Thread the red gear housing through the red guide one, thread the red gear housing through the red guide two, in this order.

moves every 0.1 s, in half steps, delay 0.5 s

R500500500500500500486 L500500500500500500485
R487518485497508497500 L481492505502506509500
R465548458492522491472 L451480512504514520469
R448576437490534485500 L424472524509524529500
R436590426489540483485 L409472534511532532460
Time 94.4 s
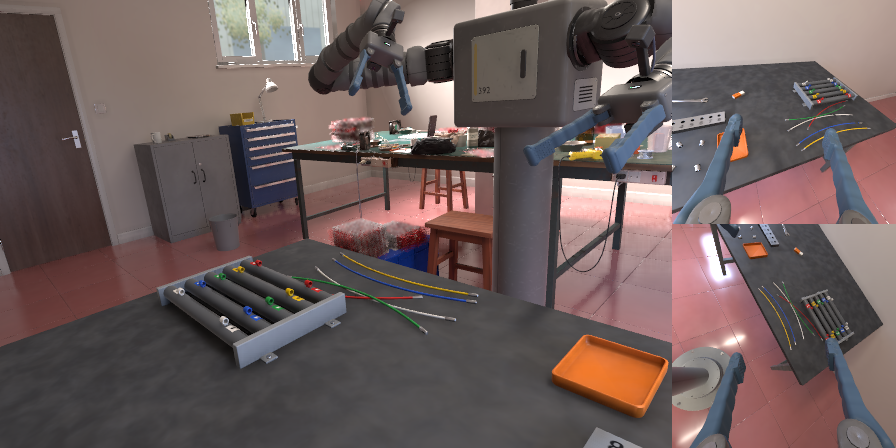C517 R526506499488578438414461468124e493484606 L578529399415545472471505596124e710467417

R436592426487542485500 L411484546512538527481
R436590426487540485500 L414498556509542521500
R442582434488538486486 L424510555507540512485
R451568444490530488500 L439520548507534505500
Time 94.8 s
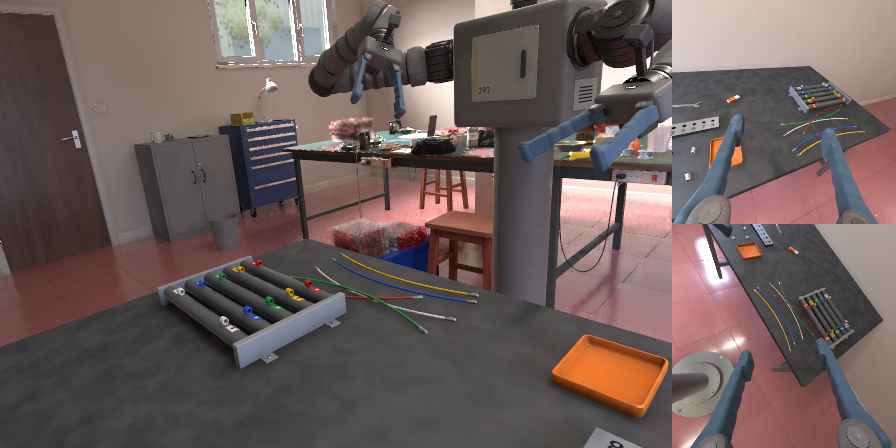C517 R521514492485576437409465480091e493489603 L570526401409536480479499598086e709472415

R461554457491526492500 L452526540504528499500
R466546463491522492500 L461528535502524496500
R465546461491522492486 L461534535501522492484
R455562449491528489500 L453558537499526483500
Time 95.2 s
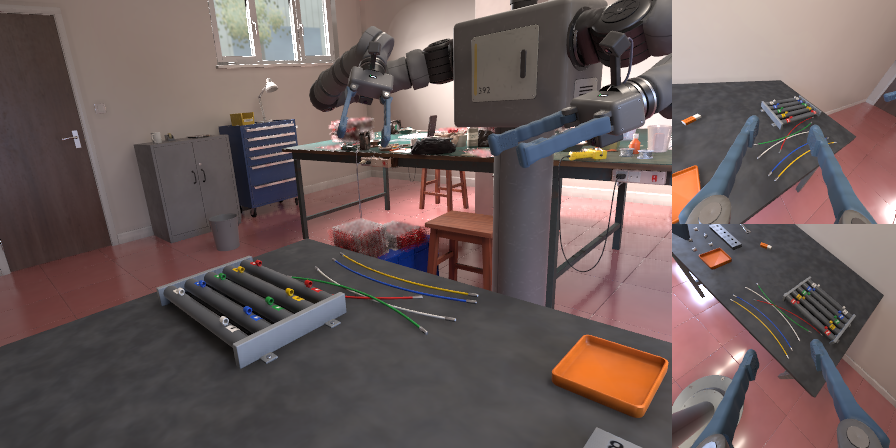C517 R512527481478574437404472500069e493500596 L558525409403526501499493600064e701484409

R445576437488536486485e507526452 L444584536495528473483
R439588426489540483500e497492443 L439606527491524464500
R435592424487542485485e489458436 L441616510487518456483
R433592426487540485500e488448426 L446614488483508454500
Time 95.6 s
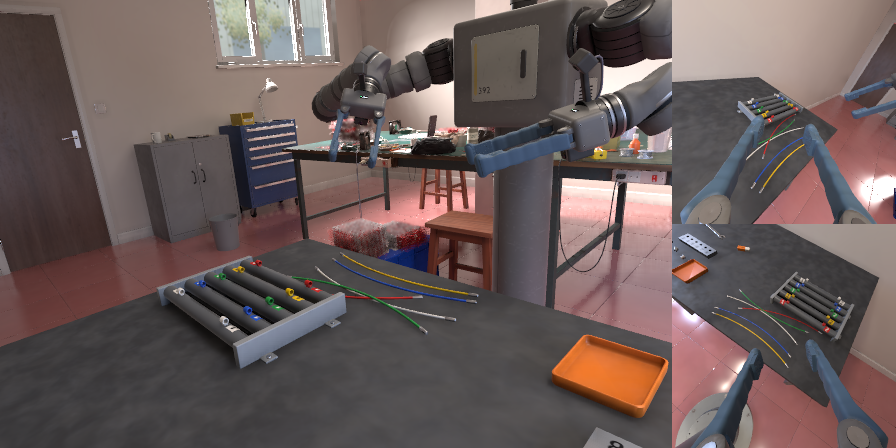C517 R505535474474573437404478515055e495508592 L550530415405527516515491599048e692490404

R436592429487538485492e496458423 L449606470479498455496
R441588435488532486500e503480425 L452592454475490458500e343392493
R446584441491526489500e511502431 L454576445474484462500e340388508
R452584446495516494500e517522439 L454572455478486474500e365434513
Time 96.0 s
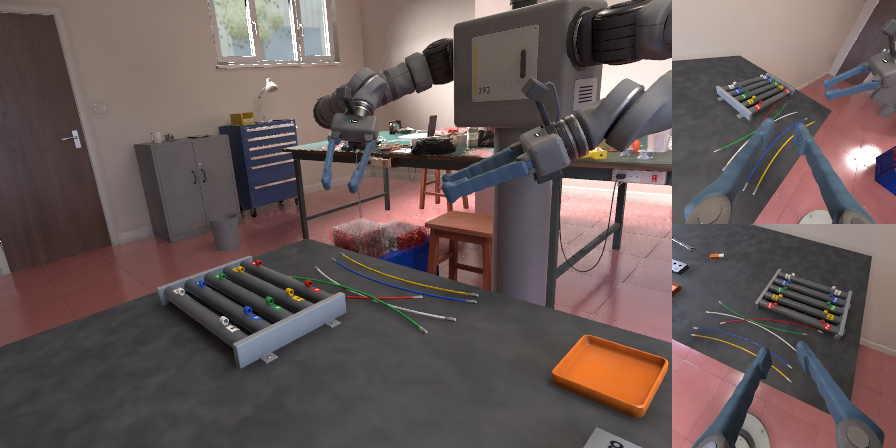C517 R496549463467572439408488536028e495509583 L540545421414543528527491596017e674488398

R458582452497510497500e522536448 L451570476e400496511
R472562466e517532465 L453570497e434546505
R485536482 L459562503e460566502
L473542505e480552501
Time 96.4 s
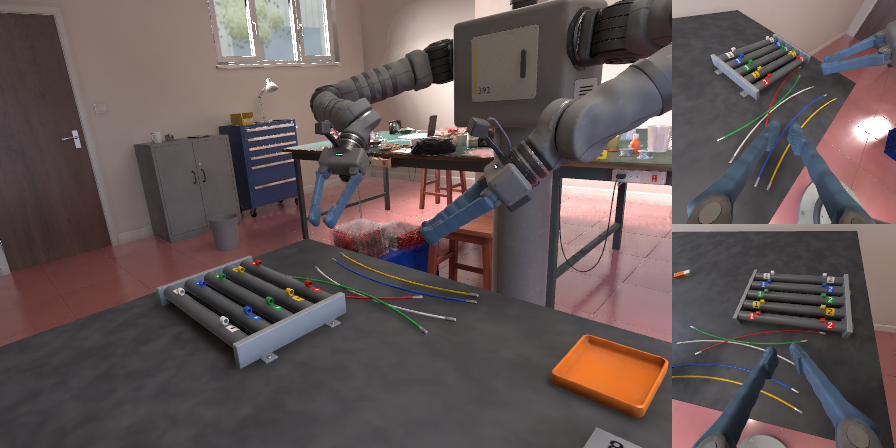C517 R486564451461571442416498554020e495504570 L532562415427565520523496597013e650475396

Le493532501
hold
hold
hold
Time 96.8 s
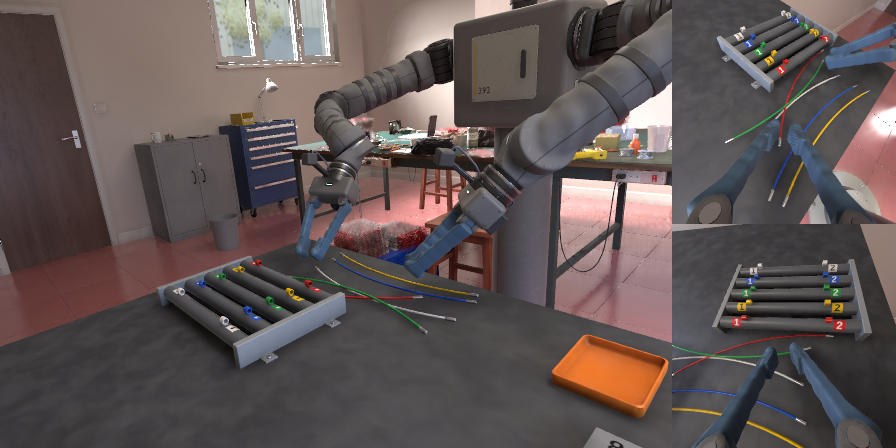C517 R480575445459571443418500558020e498509563 L524574413431571513520500598013e636476397

R489516483 L488520502500498500500e496528501
R479530471 L478536502500496500500e490550503
R480538470 L480546501e488554505
R487532482 L489538499
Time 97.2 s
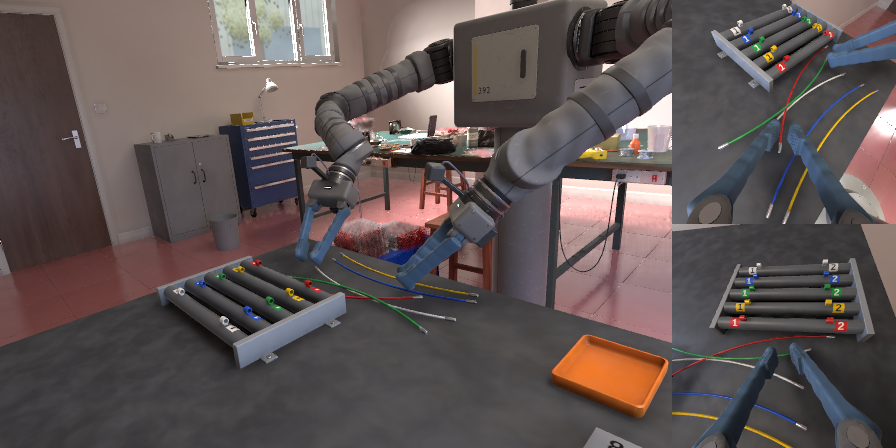C517 R480575445459571443418500558020e498509563 L523576413431571513519500598013e635480397

R496522495 L497526500
R500516500 L499520498500500500487
R500510500 L500514500
R500506500
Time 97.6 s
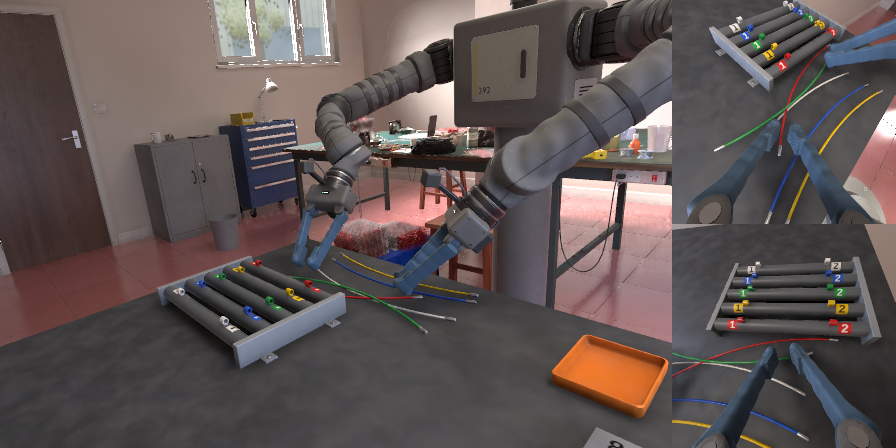C517 R478579441459571443418500558020e500511559 L520580414431571512518500598013e633486397

L500510497
hold
hold
hold
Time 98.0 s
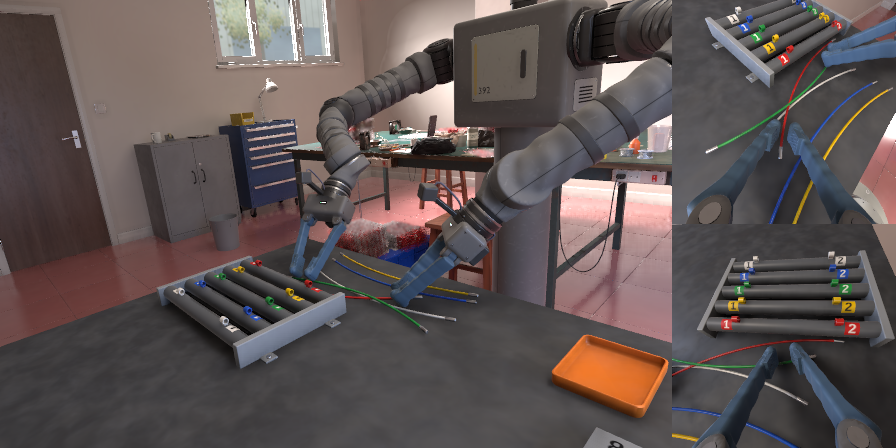C517 R477582440459571442418500558020e501513558 L520584414430571512518500598003e632489398

hold
hold
hold
hold
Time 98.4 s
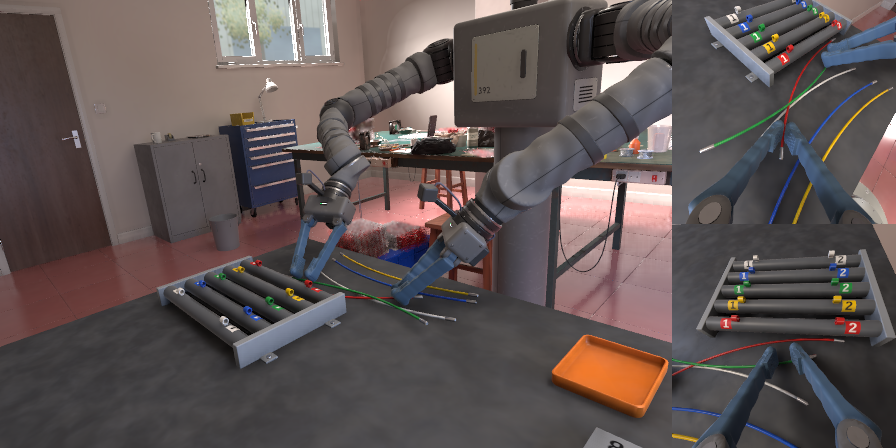C517 R477582440459571442418500558020e501514558 L520584414431571512518500598002e632489398

hold
hold
hold
hold
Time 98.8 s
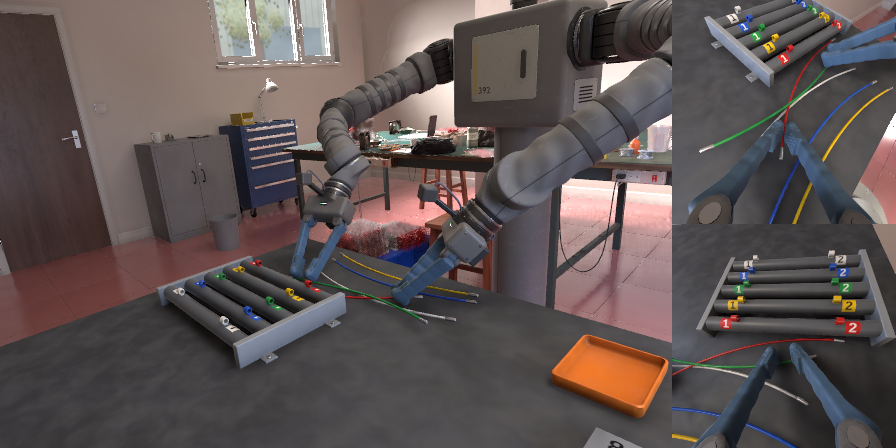C517 R477582440459571442418500558020e501514558 L520584414430571512518500598002e632489398

hold
hold
hold
hold
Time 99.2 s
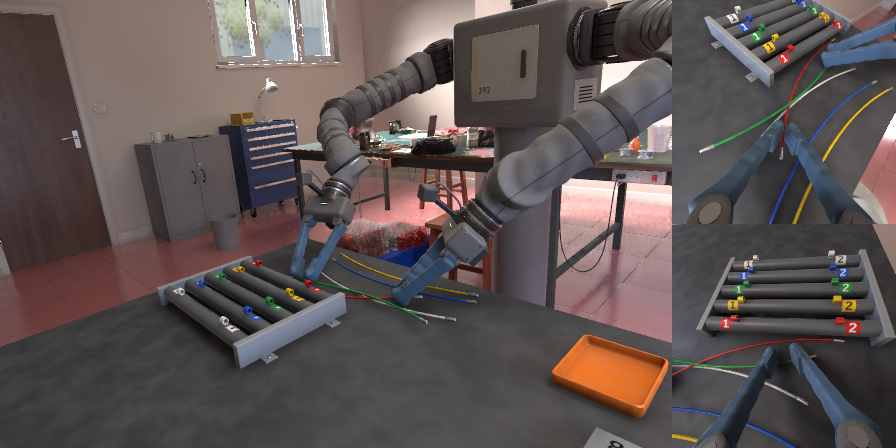C517 R477582440459571442418500558020e501514558 L520584414430571512518500598002e632489398

hold
hold
hold
hold
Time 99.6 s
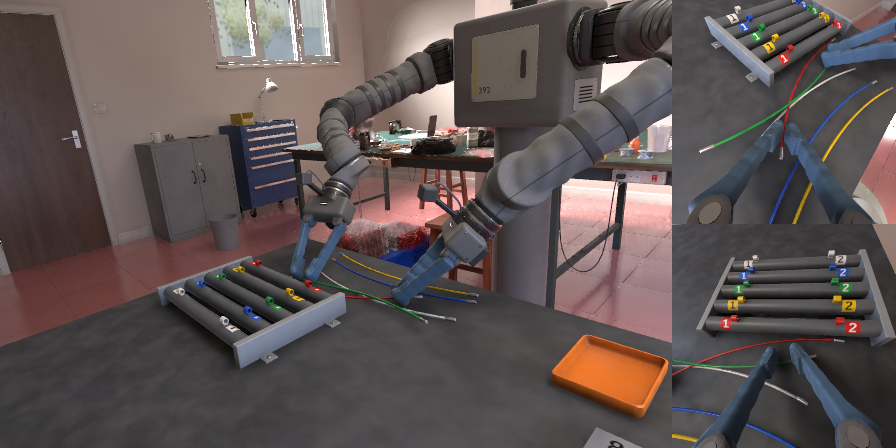C517 R477582440459571442418500558020e501514558 L520584414430571512518500598002e632489398

hold
hold
hold
hold
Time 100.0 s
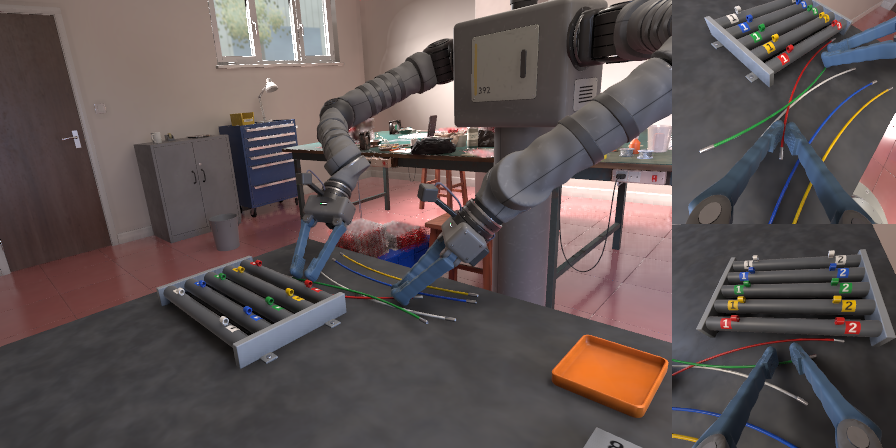C517 R477582440459571442418500558020e501514558 L520584414430571512518500598002e632489398

hold
hold
hold
hold
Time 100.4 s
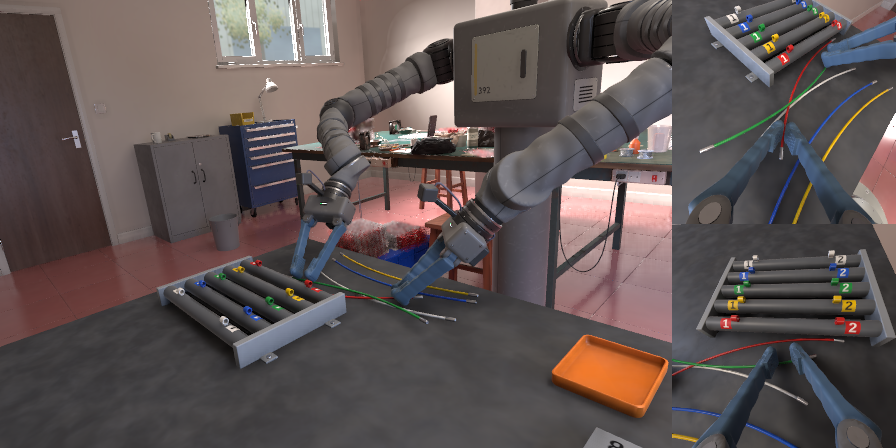C517 R477582440459571442418500558020e501514558 L520584414430571512518500598002e632489398

hold
hold
hold
hold
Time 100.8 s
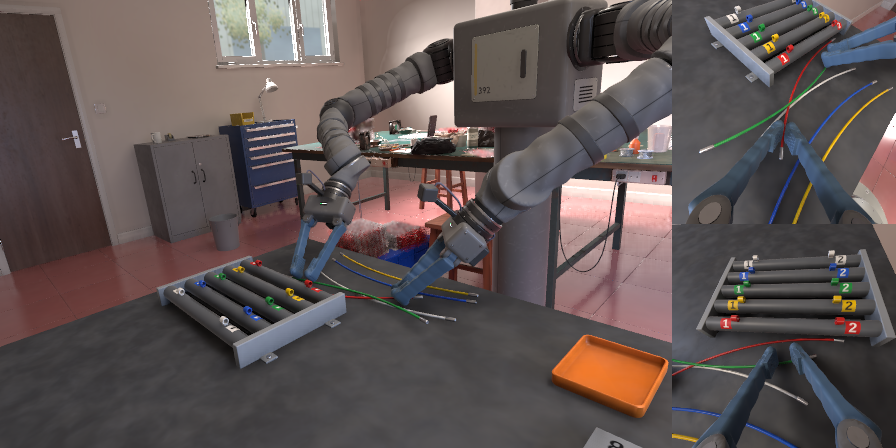C517 R477582440459571442418500558020e501514558 L520584414430571512518500598002e632489398

hold
hold
hold
hold
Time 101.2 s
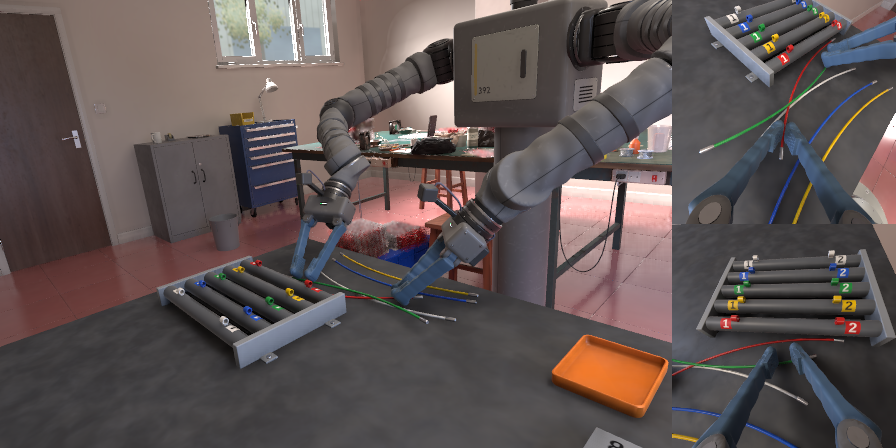C517 R477582440459571442418500558020e501514558 L520584414430571512518500598002e632489398

hold
hold
hold
hold
